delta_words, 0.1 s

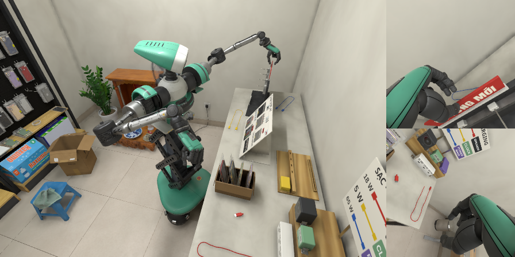R -38 611 520, -23 89 -41, 86 -1 -51, 19, tips 15 23 124, 15 71 126, 6 43 74, -10 40 66, -21 39 59. L 574 590 1474, 7 100 1, -93 7 36, 21, tips 15 -29 124, 23 -65 125, 6 -65 126, -10 -39 64, -21 -39 58. Base. Camera 1828, -3 63 77, 100 5 0

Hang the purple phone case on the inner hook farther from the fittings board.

R right 0 open 1t500500500i500500500m499500500r500500499l501500499 L left 11 up 15 near 34 tipnear 1 open 2t500501500i500499500m500499500r500499501l500500502 B500500500
